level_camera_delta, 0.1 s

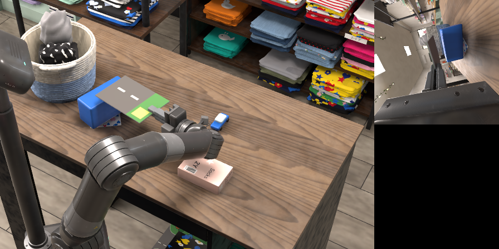R -92 1288 1376, -74 5 67, 5 100 -3, 3. Camera 1430, 1 70 72, 100 -1 0

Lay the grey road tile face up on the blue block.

R458500532500504500497
